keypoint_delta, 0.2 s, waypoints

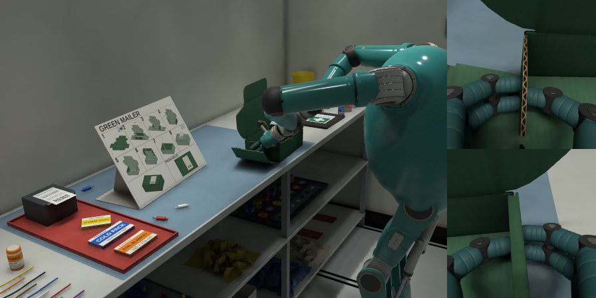R 202 677 2015, -61 64 46, 57 -4 82, 6, tips 0 -17 128, 12 6 131, -12 7 132. L 85 686 1816, -63 66 42, 55 -1 83, 0, tips 0 8 129, 12 -7 130, -12 -7 131. Base. Camera 709, -1 34 94, 100 4 0

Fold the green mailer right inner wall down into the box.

R504518498509505506503504497t500506497i500491495m500490494 L500508500501503499501502499t500485489i500513492m500515489 B499500500
